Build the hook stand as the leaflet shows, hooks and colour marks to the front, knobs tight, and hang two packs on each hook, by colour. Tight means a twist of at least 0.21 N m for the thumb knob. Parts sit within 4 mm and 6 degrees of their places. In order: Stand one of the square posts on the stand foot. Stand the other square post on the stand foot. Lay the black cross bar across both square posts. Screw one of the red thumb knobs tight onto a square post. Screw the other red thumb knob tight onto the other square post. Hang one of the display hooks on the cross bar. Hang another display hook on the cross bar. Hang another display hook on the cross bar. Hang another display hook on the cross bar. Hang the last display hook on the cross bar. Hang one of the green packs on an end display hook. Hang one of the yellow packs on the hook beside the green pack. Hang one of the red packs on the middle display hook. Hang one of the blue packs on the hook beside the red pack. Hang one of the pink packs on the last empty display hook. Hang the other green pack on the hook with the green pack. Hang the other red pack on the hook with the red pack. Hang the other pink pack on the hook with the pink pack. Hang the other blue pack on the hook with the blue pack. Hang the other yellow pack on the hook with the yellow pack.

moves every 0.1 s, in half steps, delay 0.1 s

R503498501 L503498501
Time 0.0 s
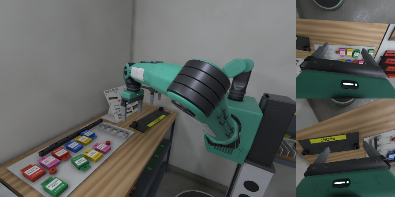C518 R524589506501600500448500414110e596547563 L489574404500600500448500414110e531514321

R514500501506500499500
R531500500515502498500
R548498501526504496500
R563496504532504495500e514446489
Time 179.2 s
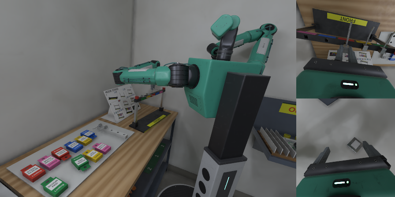C518 R656514543569557544433574508110e705448519 L518577556501600500445500417017e459541486

hold
L502498499
L502502499499500503500
L502508499
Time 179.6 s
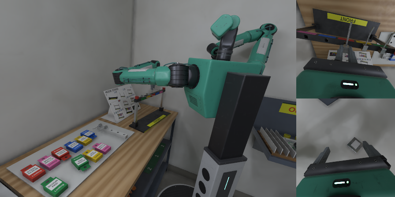C518 R656514543569557544433574508110e705448519 L518577556501600500445500417017e459541486

L502510499
L499510498
L499508498
L501508497
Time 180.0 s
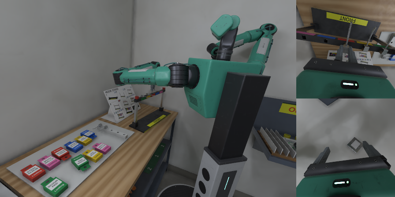C518 R656514543569557544433574508110e705448519 L518580556500600499445499417017e459542486

L501510497
L501510497
L501510497
L502510499
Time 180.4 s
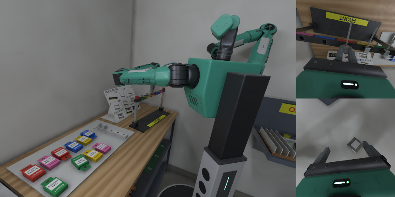C518 R656514543569557544433574508110e705448519 L518582556500600499445499417017e459543486

L502508499
L503508496
L503510496
L501510497
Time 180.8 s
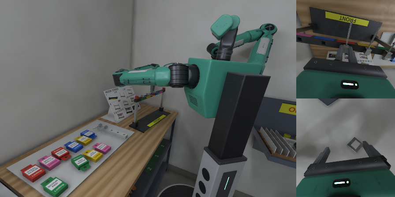C518 R656514543569557544433574508110e705448519 L518585556500600499445499417017e459545485

L501508497
L501504497
hold
hold
L502500499498500501515
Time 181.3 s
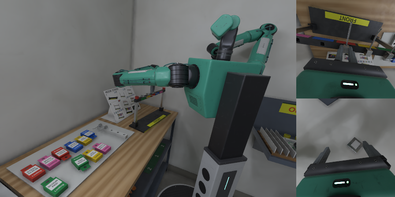C518 R656514543569557544433574508110e705448519 L518586556500600499445499417017e459545485

hold
L501500497500500500500
L501500497
hold
